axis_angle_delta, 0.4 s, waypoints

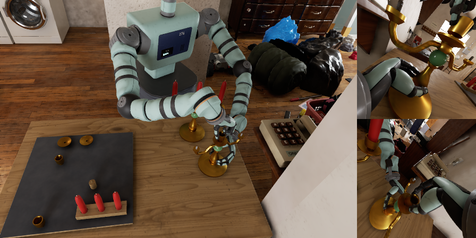R 583 -141 188, -1 0 -100, 47 88 0, 13, tips 6 21 105, 18 55 105, 5 38 58. L 585 -138 51, -14 -95 -26, -99 15 1, 32, tips 13 -15 105, 18 -59 105, 3 -60 105. Base. Camera 884 -623 790, -53 47 -71, 61 79 7

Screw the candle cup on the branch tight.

right position: 0.0 0.0 0.0; gripper: 1.6; thumb: 0.8 -0.3 0.0; index: -0.6 0.4 0.0; middle: 0.0 0.0 -0.1
left position: 0.0 0.0 0.0; gripper: 1.7; thumb: 0.2 -2.1 -0.4; index: -0.1 1.2 -0.3; middle: 0.0 0.7 -0.2
